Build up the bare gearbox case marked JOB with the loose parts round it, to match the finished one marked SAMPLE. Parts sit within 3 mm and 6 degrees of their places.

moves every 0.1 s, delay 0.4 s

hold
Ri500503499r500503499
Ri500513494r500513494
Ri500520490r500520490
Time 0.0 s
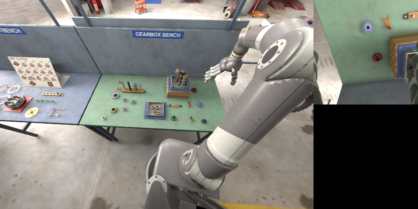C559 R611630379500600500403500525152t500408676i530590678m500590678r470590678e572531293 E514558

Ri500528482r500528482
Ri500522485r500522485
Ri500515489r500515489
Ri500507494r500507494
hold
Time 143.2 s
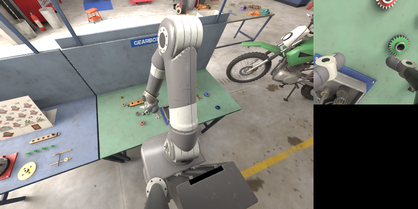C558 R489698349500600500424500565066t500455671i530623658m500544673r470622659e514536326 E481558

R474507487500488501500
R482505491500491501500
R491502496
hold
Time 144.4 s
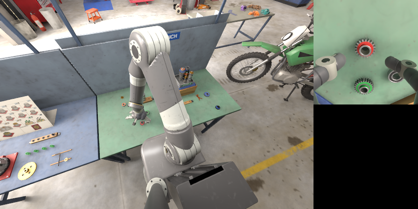C558 R469708339500600500407500536057t500458667i530625657m500538667r470621660e494543328 E481558

R501515500t500501497m500496499
R501510500t500502497
Rt500503499m500494499
Rt500504501
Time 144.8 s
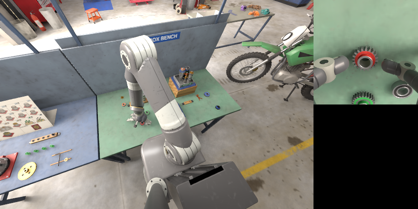C558 R469718339500600499407500536049t500462661i530625657m500534661r470621661e485552331 E481558

Rm500496501
R500503500t500503501m500496501
Rt500506501m500502501
hold
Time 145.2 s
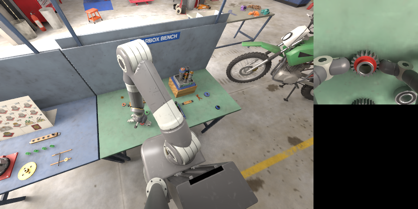C558 R469720339500600500407500536041t500465657i530625657m500528659r470621660e482553331 E481558

Rt500500501m500500501
Rt500503499i500497503m500492498r500501499
Rt500507498i500493506m500485495r500498502
Rt500511496m500481492r500494505
Ri500492506r500491507
R500499500t500513496i500492506r500490508
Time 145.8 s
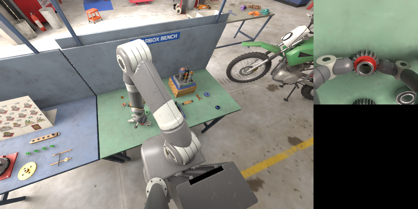C558 R469720339500600500407500536036t500468657i530625657m500527659r470622660e482553331 E481558

R501495500i500492506m500483493
R503486500i500492506r500492506
R505478501499502499500i500492505m500482492r500493505
R512472505499507500500i500492505r500496503
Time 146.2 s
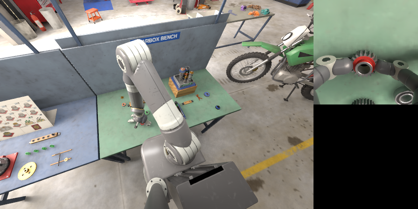C558 R469720339499600500407499536032t500469657i530619661m500524658r470619662e482553331 E481558

R521471510500511500500i500492505r500497502
R529474514500515500500i500492505
R533478515499517500500i500492505
R534479516499518500500
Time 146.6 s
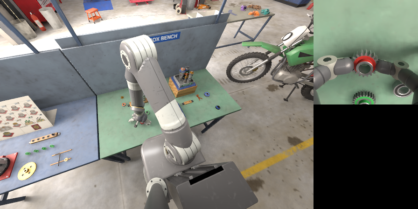C558 R470713340500600500408500538032t500470657i530609669m500525659r470610669e492546330 E481558

R534480516500518499500
R534480516500518499500e537488491
R534480515499518500500e537488490
R535480516499518500500e531489486
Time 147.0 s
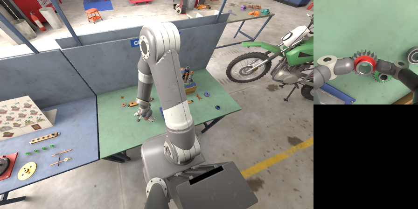C558 R483702346499600500419499559032t500470657i530600674m500525659r470607671e510537327 E481558

R534480516500518500500e526489484
R534480516500518500500
R534479516500518500500
R534480516500518499500
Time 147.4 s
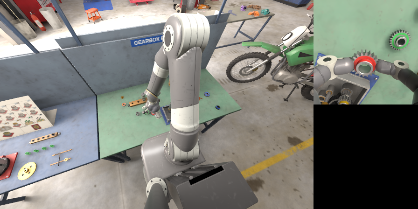C558 R498693353499600500438500579032t500470657i530598675m500525659r470607671e525532322 E481558

R534481516500518499500
R533484516500518500500
R532487515500516500500
R526492512500513500500
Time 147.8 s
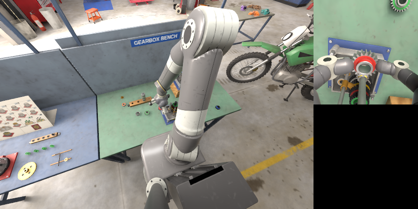C558 R514684360499600500463499593032t500470657i530598675m500525659r470607671e534528314 E481558

R517496508500509499500
R508499504499504499500
R502500501500501500500
hold
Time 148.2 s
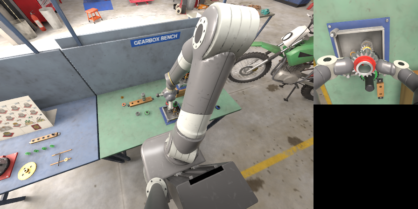C558 R528677366499600500488500599032t500470657i530598675m500525659r470607671e538526311 E481558

hold
hold
hold
R499504500500500499500
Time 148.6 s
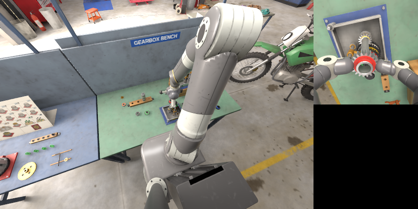C558 R531677368499600500494500600032t500470657i530598675m500525659r470607671e539527311 E481558

R499508500
R499509501
R500510501
R500515500
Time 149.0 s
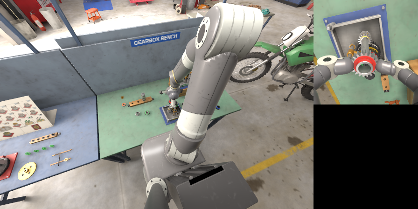C558 R531677368500600500494500600032t500470657i530598675m500525659r470607671e538527312 E481558

R500521500
R500527500
R500531500500500500500
R500529500
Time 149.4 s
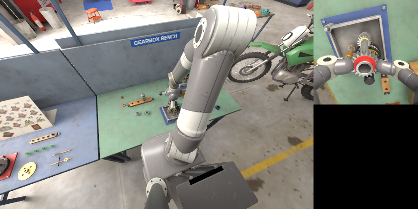C558 R531682368500600500494500600032t500470657i530598675m500525659r470607671e539529317 E481558

R499524500
R500516499r500499501
R500509499
R500504499r500499500
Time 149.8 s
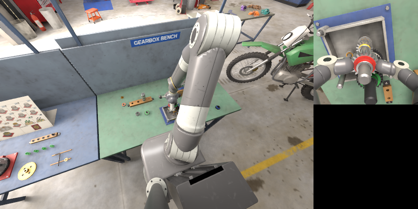C558 R531694368500600499494501600032t500470657i530598675m500525659r470607671e539536328 E481558

hold
hold
Rt500508497m500486494r500504497
R500499500t500503499m500495498r500504498
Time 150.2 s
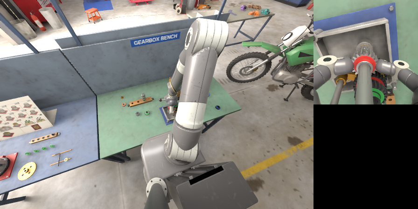C558 R531701368500600500494500600032t500470657i530598675m500525659r470606671e538540332 E481558

R500498500t500499500m500501500r500503498
R499497500t500498500m500502500
R498490500t500497500m500502500
R496483500500502500500t500496500m500503500
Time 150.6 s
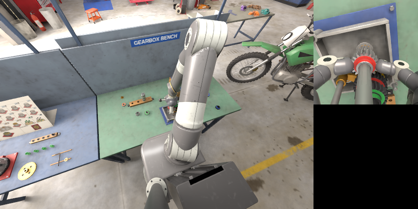C558 R531701368500600500494500600032t500470657i530598675m500525659r470601675e538539332 E481558

R488483499500505500500t500492505i500513492m500513508r500511493
R478488499500509500500t500487515i500519488m500519518r500515490
R465498499499513500500t500486517i500519487r500516488
R457507499499516500500i500513490r500511491
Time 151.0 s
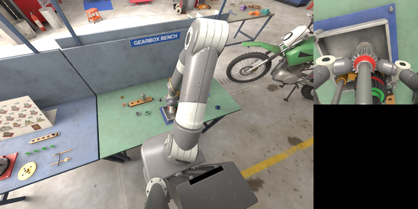C558 R530697368500600500494500600037t500467657i530598675m500527660r470603673e537537328 E481558

R454511498500518500500t500495506i500509492m500502503r500508493
R453512497500518500500t500497503i500506495r500505496e466509508
R453511497500517500500t500501500i500504497r500505496e466510507
R453511498500518500500t500502499i500502498r500504496
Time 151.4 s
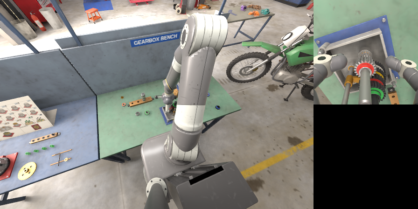C558 R519694367500600500510500599070t500454672i530616664m500546677r470617664e527536328 E481558

R453511498501518500500
R455511498501516500500r500503497
R465508498500512501500i500501499r500505496
R477505499500509501500
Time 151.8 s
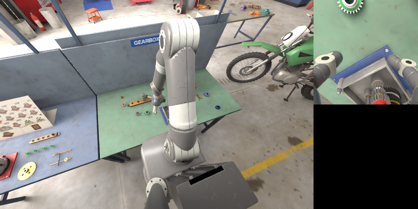C558 R498699367500600499537501593075t500450677i530624657m500547678r470623659e511540331 E481558

R490503500r500503497
hold
hold
hold
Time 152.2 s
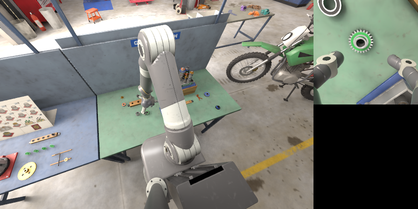C558 R481703366500600499557500582073t500451676i530624657m500547678r470624658e499544331 E481558

R500507500500499500500t500505493m500495494
R500515500500498500500
R500521500501497500500t500505493m500495493
R500524500501497500500t500504492m500496492
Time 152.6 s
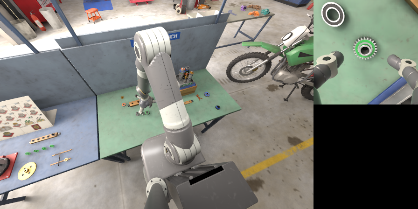C558 R479704366500600500559500581073t500451676i530625657m500547678r470625656e498544331 E481558

R501523499t500504493m500496493
R500520499500498500500t500503494m500496492
R500514499t500502496m500496493
R500509500t500501497m500496495
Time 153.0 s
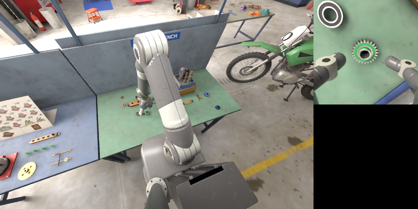C558 R479711366500600500556500583062t500456669i530625657m500541671r470625656e495550336 E481558

R501508501t500501498m500495498
R502508502t500502498m500496499
R502507502t500503499m500495499
R501505500t500504500m500501500
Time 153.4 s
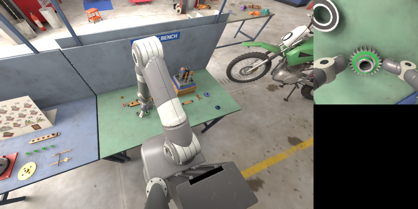C558 R479718365500600500554500584051t500461661i530625657m500535661r470625656e493555340 E481558

Rt500499503m500501502
Rt500504502i500497503m500493499r500497503
Rt500508500i500495505m500485496r500493506
Rt500512498i500493506m500479492
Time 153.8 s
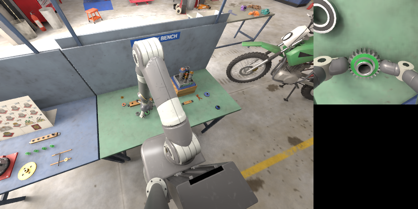C558 R479720366500600500555500584044t500463657i530625657m500530658r470625656e493556341 E481558

Ri500492506m500482492r500492506
Rt500515495i500492506m500480492r500492506
Ri500492506r500492506
Ri500492506r500492506
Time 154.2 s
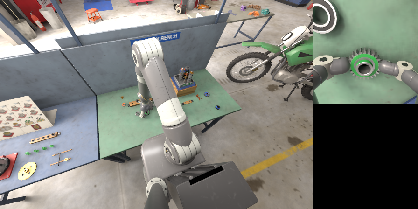C558 R479720366500600500554500584040t500465657i530623659m500528659r470622659e493556341 E481558

Rm500479491
R500501499
R500497499i500492506r500492506
R501491499
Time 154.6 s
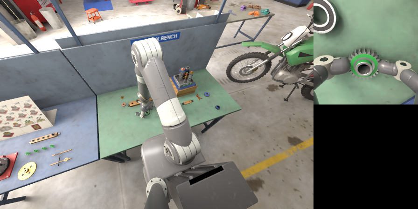C558 R479720366500600501554499584039t500466657i530619662m500528659r470619662e492556340 E481558

R502483499499499501500i500492505r500492505
R508474501499497501500i500492505r500492505
R516467501499495501500i500492505r500492505
R527466502499491500500i500492505r500492505
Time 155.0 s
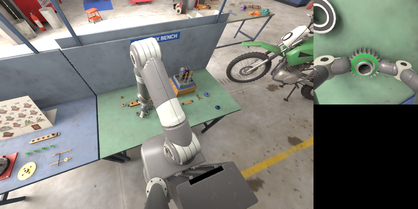C558 R479719366501600501554499584039t500466657i530614665m500528659r470614665e492554338 E481558

R537467502499487500500i500492505r500492505
R541468502500486500500
R541468502500486500500
R540469502499486500500
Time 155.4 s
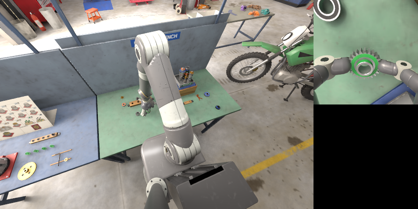C558 R484707366500600500549500587039t500466657i530605672m500528659r470605672e503544333 E481558

R541469502499486499500i500500499r500501499
R542469502499485499500
R541471502499486500500e531486475
R540477502500486500500i500497501r500498500e527490480
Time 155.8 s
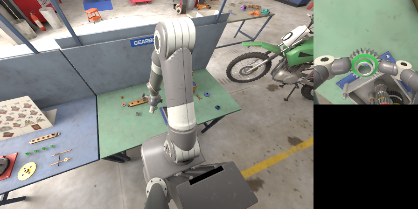C558 R502693367499600501529499596039t500466657i530598676m500528659r470598676e520534325 E481558

R538484502500487500500e519494485
R528491502499490500500r500496501e512497492
R518496502499494499500e508500497
R509499501e503500500
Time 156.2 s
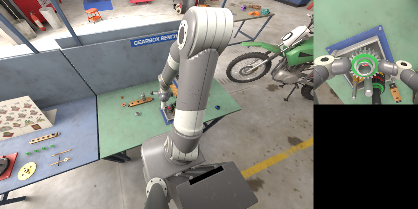C558 R520680367499600501507499600039t500466657i530598675m500528659r470599675e533527314 E481558

hold
hold
hold
R499504500500500499500
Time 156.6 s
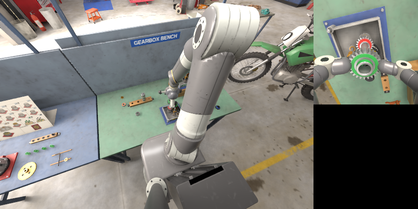C558 R531676368500600500494500600039t500466657i530595676m500528659r470595676e537526311 E481558

R499508500501500499500
R499510500
R499511500
R500518499
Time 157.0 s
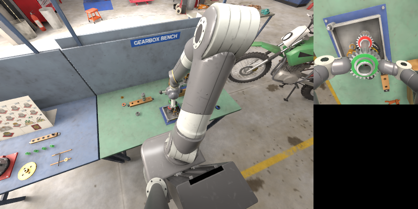C558 R531677368500600500494500600039t500466657i530595676m500528659r470594676e537527312 E481558

R500525500
R500528500
R500526500
R500519500
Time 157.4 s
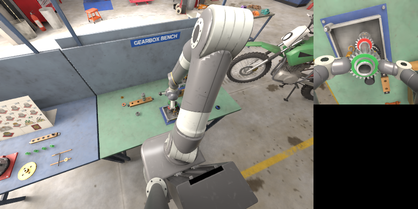C558 R531682368501600501494499600039t500466657i530595676m500528659r470594676e537529317 E481558

R500511500
R500504500
hold
hold
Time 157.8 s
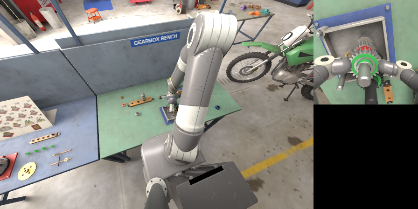C558 R531694368501600500494500600039t500466657i530595676m500528659r470594676e537535327 E481558

R499500500
Rt500510497m500483493
Rt500503499m500494498
R500499500t500499500m500500501
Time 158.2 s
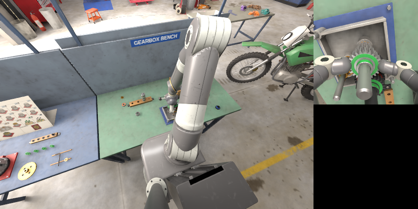C558 R531696368501600501494499600039t500466657i530595676m500528659r470594676e537536328 E481558

R500498500t500498500m500502500
R500497500t500497500m500503500
R500490500t500497501m500503499
R502481500500498500500t500496503i500514493m500506503r500514493
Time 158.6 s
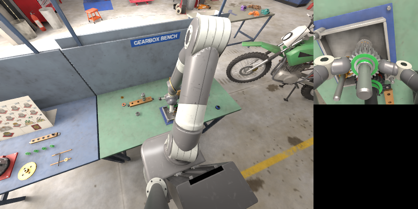C558 R531695368501600501494499600041t500465657i530595676m500529660r470594676e536536328 E481558

R507471503500495500500t500498502i500520489r500520489
R514465508500490500500i500522486
R525471516499482500500t500501501i500516489r500517488
R536483522499474500500i500511491
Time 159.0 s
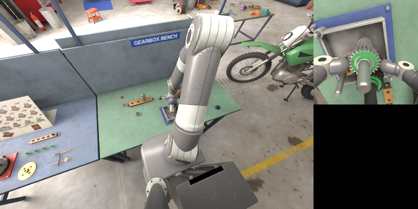C558 R531691368501600501493499600048t500462658i530597675m500533660r470597675e537533323 E481558

R543493526499469500500i500507494r500509493
R546498528499466500500r500505496
R546500528500466500500i500505496
R545500528500466500500
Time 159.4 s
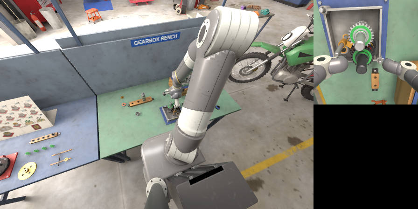C558 R541679374501600501466499594052t500461661i530622660m500536663r470619661e544530316 E481558

R545500527500466500500
R546501527500466500500i500501499
R546504527501467499500e535524508
R544507527501467499500
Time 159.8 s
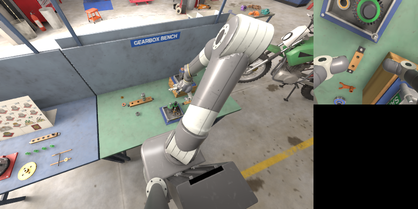C558 R561678386500600500424500565051t500462661i530624658m500536663r470624657e559536320 E481558

R543514526500468500500
R540521526500469500500
R538528524501471499500
R536532521501474499500
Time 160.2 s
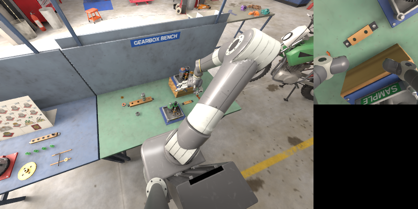C558 R582680398500600500402500518051t500462660i530625657m500536663r470624657e574546323 E481558

R532534519501476499500
R528534518501479499500
R520528514501484499500
R512519509501489499500
